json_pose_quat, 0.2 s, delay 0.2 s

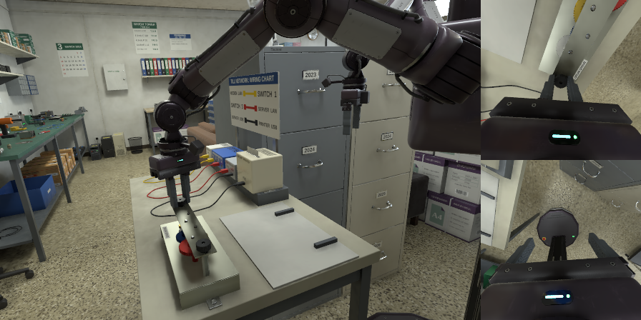R 301 -60 215, 0 0 -100, 0 -100 0, 110. L 580 436 103, 0 0 -100, 21 98 0, 24. Base. Camera 95 846 372, 56 -78 -27, -82 -57 -5
{"right": {"position": [0.301, -0.060, 0.215], "rotation": [0.001, 1.000, 0.000, -0.001], "gripper": 0.110}, "left": {"position": [0.580, 0.436, 0.103], "rotation": [0.000, 0.103, 0.995, 0.000], "gripper": 0.024}, "base": [0.000, 0.000, 0.000]}

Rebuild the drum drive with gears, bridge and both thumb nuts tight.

{"right": {"position": [0.301, -0.061, 0.215], "rotation": [0.000, 1.000, 0.000, -0.001]}, "left": {"position": [0.580, 0.435, 0.102], "rotation": [0.000, 0.359, 0.933, -0.001], "gripper": 0.036}}
